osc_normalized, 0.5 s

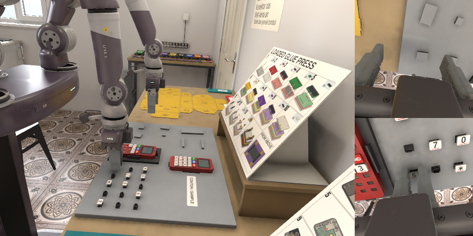R 337 -100 872, 0 0 -100, 0 -100 0, 15. L 403 218 943, 1 0 -100, 0 -100 0, 94. Base. Camera 502 -679 1274, 0 92 -39, 100 3 7

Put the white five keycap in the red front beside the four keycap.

[0.039, 0.158, 0.208, 0.000, 0.001, -0.013, 0.74, -0.002, -0.003, 0.001, 0.000, 0.000, 0.000, -1.00, 0.000, 0.000, 0.000]
